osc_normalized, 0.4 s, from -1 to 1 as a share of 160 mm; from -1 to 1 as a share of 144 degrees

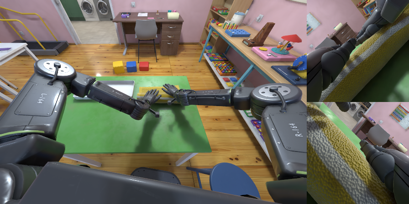R 613 -20 6, 24 19 -95, 86 41 29, 25, tips 46 87 62, 23 120 82, 4 129 85, -15 123 81, -33 103 71. L 504 67 45, 30 -10 -95, -94 14 -31, 25, tips 47 -87 62, 22 -121 82, 4 -129 85, -15 -121 81, -34 -104 71. Base. Head 8 52. Camera 126 11 545, 61 9 -78, 15 -99 0

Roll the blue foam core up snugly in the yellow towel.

[0.003, 0.000, 0.005, 0.000, 0.000, 0.000, 0.39, 0.000, 0.000, 0.000, 0.000, 0.000, 0.000, 0.000, 0.000, 0.000, 0.000, 0.000, 0.000, 0.000, 0.000, 0.000, -0.010, 0.000, -0.108, 0.000, 0.000, -0.005, 0.39, 0.000, 0.000, 0.000, 0.000, 0.000, 0.000, 0.000, 0.000, 0.000, 0.000, 0.000, 0.000, 0.000, 0.000, 0.000, 0.000, 0.000, 0.000, 0.000, 0.000]
